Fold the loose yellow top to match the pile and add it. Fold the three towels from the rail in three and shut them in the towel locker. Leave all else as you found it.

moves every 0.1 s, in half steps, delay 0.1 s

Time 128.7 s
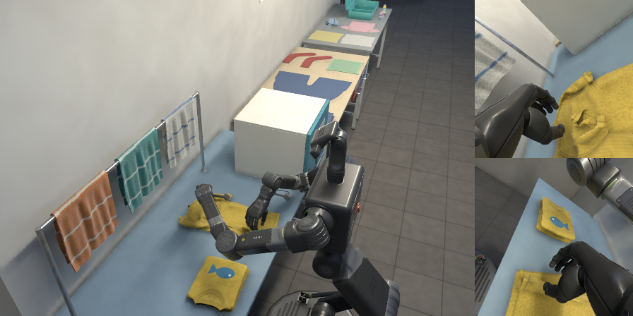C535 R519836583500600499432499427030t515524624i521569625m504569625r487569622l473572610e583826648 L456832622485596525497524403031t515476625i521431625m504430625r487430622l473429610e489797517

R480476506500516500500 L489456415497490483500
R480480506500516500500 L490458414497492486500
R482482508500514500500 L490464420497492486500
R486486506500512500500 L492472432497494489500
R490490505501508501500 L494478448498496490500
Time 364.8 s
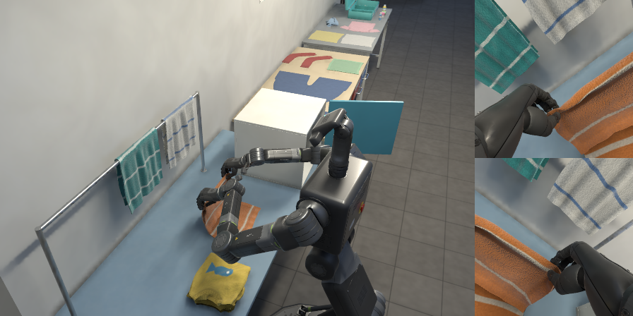C535 R482818650475596511412473539000t519548620i523561626m504556625r487552622l472554609e595780643 L459818598475596511588527460000t519453620i522436626m504441625r488446622l472444609e487785503

hold
hold
hold
R500498497
hold
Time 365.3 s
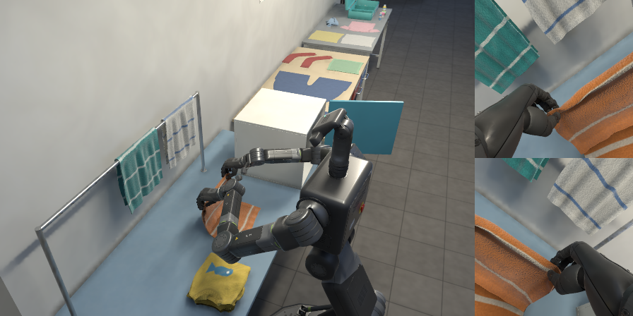C535 R482818650475596511412472539000t519548620i523561626m504556625r487552622l472554609e595780643 L459818598475596511588527460000t519453620i522436626m504441625r488446622l472444609e487785504

hold
R510498493500500503500 L510500493503500503500
R519500488503500506500 L519502488504500504500
R532506483503500508500 L533506482504500507500
R540508480505500510500 L540508480505500510500i498530487
R545518479506500511500i496471487 L546516477506500511500
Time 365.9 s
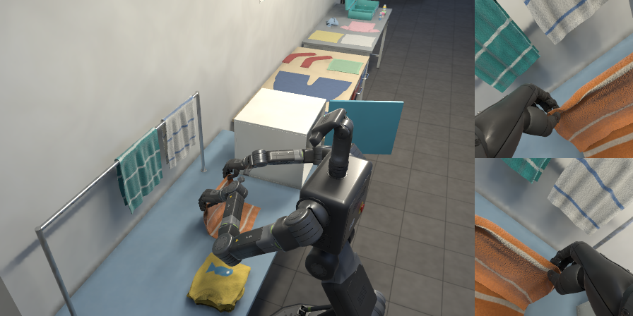C535 R485819649472595513413469539000t519548620i523561626m504556625r487552622l472554609e599782643 L462819597473595513587530461000t519453620i522436626m504441625r488446622l472444609e488787502

R546524477506500511500 L545524476505500513500r500501500e514524480
R543534477505500513500t503530481 L545532476505500513500e515524481
R543538477505500513500m501489495r500499500l500499500 L543538477505500513500l500501500e519526482
R542542479505500513500 L542542479506500511500e524528484
R542544479506500511500t503531480m501488494 L542546479506500511500t503470481e525528485
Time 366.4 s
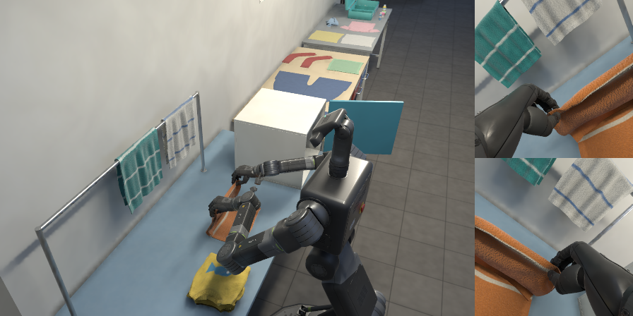C535 R496826644462591517417458537000t518548620i522561627m504556625r487551622l472553609e614789639 L473826592462591517583542462000t519453620i521436627m504441625r488447622l472445609e493795496

R542544479505500510500 L540546480505500510500
R539544479504500507500i497470486 L540544480503500508500
R539542479504500507500 L540542480504500507500
R538542480503500506500e540522469 L539542479503500506500
R540544480503500506500e539520468 L538544480503500506500
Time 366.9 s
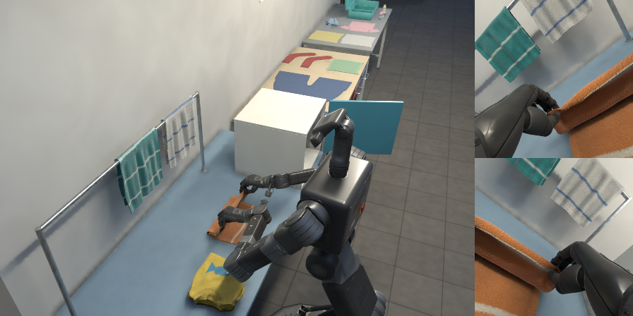C535 R505836640456588520420452536000t518548620i522562627m503556625r487551622l472553609e623794632 L482836588456588520580548464000t519452620i521436627m504441625r488447622l472445609e498800494

R538542483503500506500 L536544482
R536544482503500506500 L536544482502500504500
R535544481 L536544482503498506500e525518496
R533542482502502504500 L533542482
R529536486502502504500 L528536485502500504500
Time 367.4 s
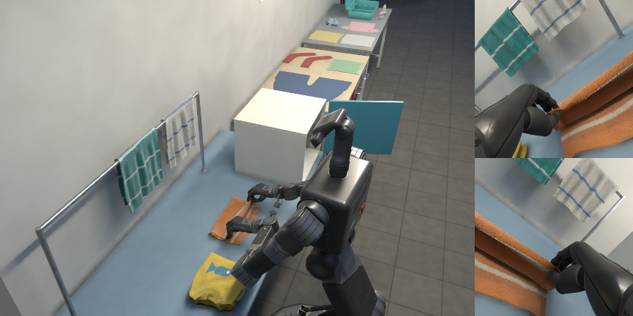C535 R515848635452585521422448535000t518548620i522562627m503556625r487551622l472553609e633800621 L492848584452585522577553465000t519452620i521435627m504441626r488447622l472445609e505806492

R522530488502500504500 L522530488
R514520491 L517522491501500501500
R508512494 L510512495501500501500
L503504497
hold
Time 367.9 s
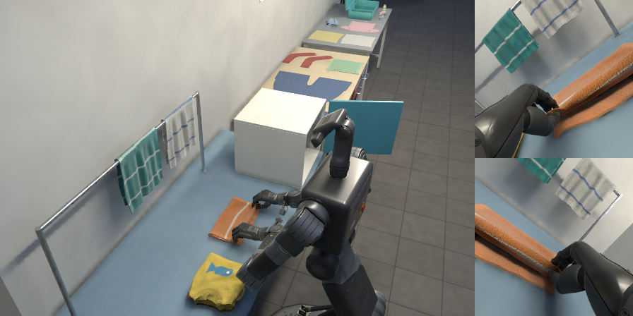C535 R519853634450584522424445535000t518548620i522562627m503556625r487551622l472553609e637804614 L496853582451584523576554466000t519452620i521435627m504441626r488447622l472445609e508808491

hold
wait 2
R497498500 L496500499
hold
hold
L497498497
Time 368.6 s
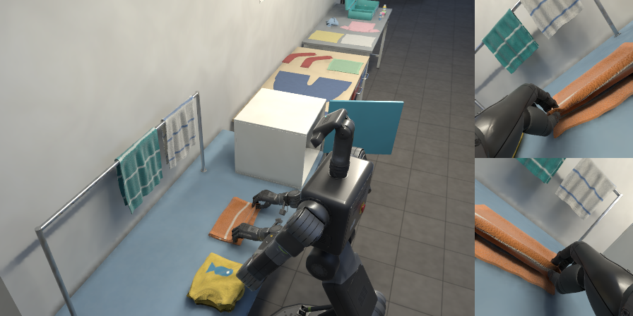C535 R519854634450584522424445535000t518548620i522562627m503556625r487551622l472553609e637804615 L496854582450584523576555465000t519452620i521435627m504441626r488447622l472445609e508808491

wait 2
R500498497 L500498497
R503498497t502523487i498475490m502491496r500501500l500501500 L503496497t502473484i498529488m500512494
R504496496t499504498i499487495m501498498r500506500l500506500 Lt500481490i499524491m500509495r500498500l500498500
R506496497t498489503i500495498m501502500r500508500l500507500 L503496497t498499500i498513496m500503498r500495500l500495500
R506496497t497483504i500500498m500507500r500509500l500509500 L506496497t495515504i497503498m500497500r500492499l501493500
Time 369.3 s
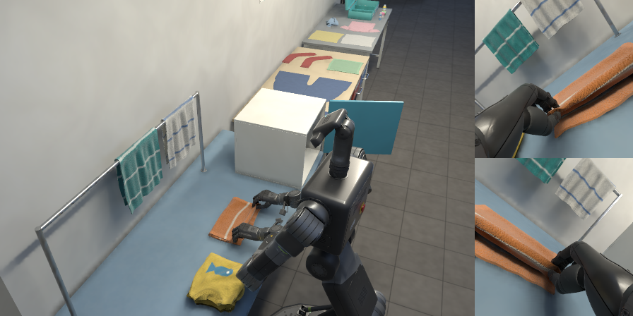C535 R519853633450584522424445535000t517548620i521562627m504556625r487552622l472554609e637803614 L496853581450584523576555466000t520452620i524436627m504441625r488447622l472445609e508808491

R504496498t497484504i499497498m501504500r500504500l500505500 L506496497t495515504i498505498m500499500l500494500
R503496497t498483502i499505499m500507500r500507500l500508500 L504496496t496519503i499499499m500493501r500492500l500492500
R503496497t499495500i500503500m500503500r500504500l500504500 L503494497t497511501i500499499m500497500r500497500l500496500
R504496496t500496500i500507501m500506500r500507500l500507500 L503496497t500508500i500494500m500494500r500494500l500493500
R504494496t501500500i500504501m500503500r500504500l500503500 L503496497t501499500i500498501m500499500r500498500l500498500
